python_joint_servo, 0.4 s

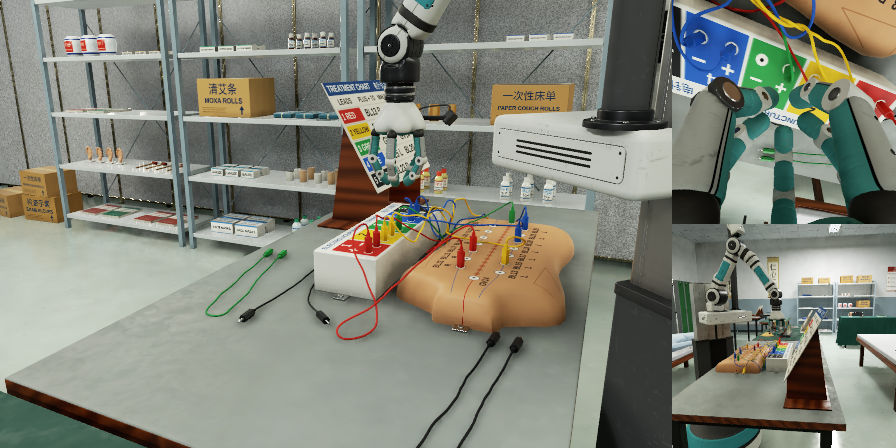R joints -36 22 122 0 36 -66, 415 257 188, 0 0 -100, -21 98 0, 26, tips 0 -21 146, 20 -7 147, 12 17 147, -13 17 147, -20 -7 146. Torso joints 767. Base. Camera -567 714 395, 91 -30 -27, -32 -95 -1
arm.servo_j([-0.626, 0.386, 2.132, -0.003, 0.625, -1.155])
arm.gripper.move(0.026)
arm.move_thumb(0.000, -0.021, 0.146)
arm.move_index(0.020, -0.007, 0.147)
arm.move_middle(0.012, 0.017, 0.147)
arm.move_ring(-0.013, 0.017, 0.147)
arm.move_little(-0.020, -0.007, 0.146)
torso.move(0.767)
base.move(0.000, 0.000, 0.000)

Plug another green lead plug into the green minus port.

arm.servo_j([-0.709, 0.610, 1.756, 0.001, 0.773, -1.331])
arm.move_thumb(0.000, -0.021, 0.147)
arm.move_index(0.021, -0.007, 0.146)
arm.move_ring(-0.013, 0.018, 0.147)
arm.move_little(-0.021, -0.007, 0.147)
